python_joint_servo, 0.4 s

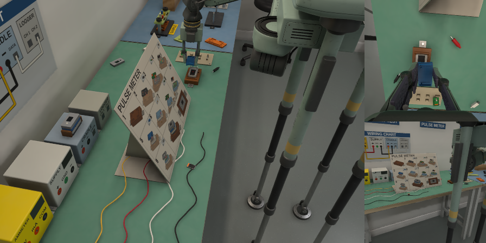R joints 103 109 -83 132 -72 82 114, 517 -196 855, 1 0 -100, 100 9 1, 32. Torso joints 601. Base. Camera 330 922 1550, 14 -72 -68, -98 -20 1
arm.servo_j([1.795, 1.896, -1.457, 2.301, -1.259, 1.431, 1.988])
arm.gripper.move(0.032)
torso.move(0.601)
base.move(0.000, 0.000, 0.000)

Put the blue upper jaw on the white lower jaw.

arm.servo_j([1.822, 1.896, -1.483, 2.347, -1.276, 1.401, 2.087])
arm.gripper.move(0.023)
